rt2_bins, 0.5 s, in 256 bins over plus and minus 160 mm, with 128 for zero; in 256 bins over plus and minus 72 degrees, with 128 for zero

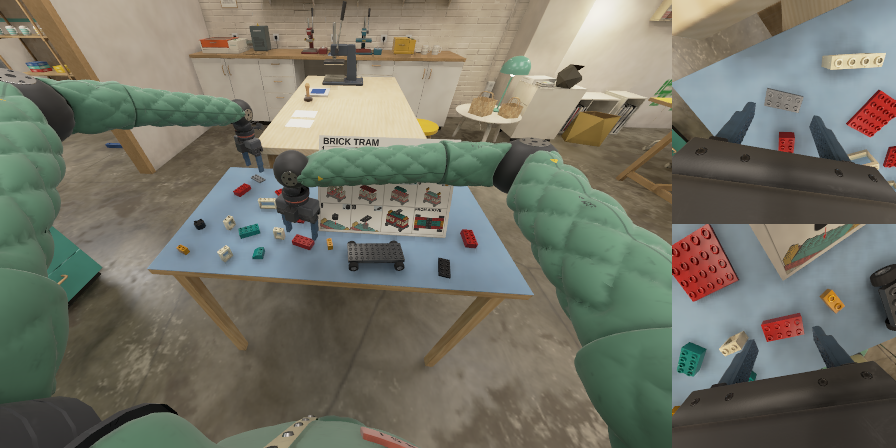R 603 164 60, 0 0 -100, -29 -96 0, 77. L 953 442 66, 0 0 -100, -53 -85 0, 77. Base. Head 6 43. Camera 147 13 540, 72 8 -69, 11 -99 0

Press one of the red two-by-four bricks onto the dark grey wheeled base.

0 129 128 97 128 128 128 77 128 128 128 128 128 128 77 128 128 128 128 128
